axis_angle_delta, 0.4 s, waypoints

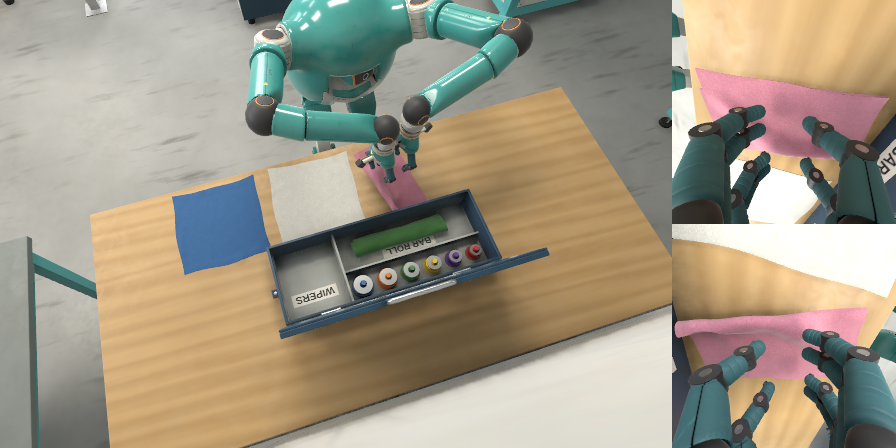R 473 -11 56, -6 5 -100, -97 -24 4, 40, tips 0 -29 146, 12 28 146, -12 28 147. L 452 56 55, -1 -7 -100, 97 23 -2, 40, tips 0 29 146, 12 -28 147, -12 -28 147. Base. Camera 1064 -298 1180, -38 9 -92, 27 96 -2

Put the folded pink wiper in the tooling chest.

right position: 0.1 0.1 -3.5; rotation: 0.86 -0.48 0.19 0.1; gripper: 4.0; thumb: 0.0 -0.1 0.0; index: 0.0 0.0 0.0; middle: 0.0 0.0 0.0
left position: 0.0 0.0 -3.4; rotation: -0.74 -0.63 -0.23 0.1; gripper: 4.1; thumb: 0.0 0.0 0.0; index: 0.0 0.0 0.0; middle: 0.0 0.0 0.0
